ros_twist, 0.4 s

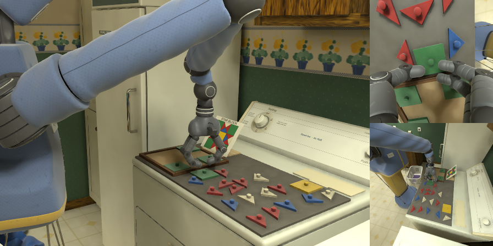R 638 -8 46, 0 0 -100, -100 4 0, 24, tips 0 -24 158, 15 22 160, -15 22 160. Base. Camera 153 -1168 523, 33 91 -25, 94 -33 1

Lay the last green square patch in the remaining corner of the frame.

twist: {linear: {x: 0.003, y: 0.000, z: -0.064}, angular: {x: 0.00, y: 0.00, z: 0.00}}
gripper: {position: 0.011}
thumb: {thumb_x: 0.000, thumb_y: 0.015, thumb_z: 0.000}
index: {index_x: 0.000, index_y: -0.020, index_z: 0.000}
middle: {middle_x: 0.000, middle_y: -0.020, middle_z: 0.000}
cmd_vel: {linear: {x: 0.000, y: 0.000}, angular: {z: 0.000}}
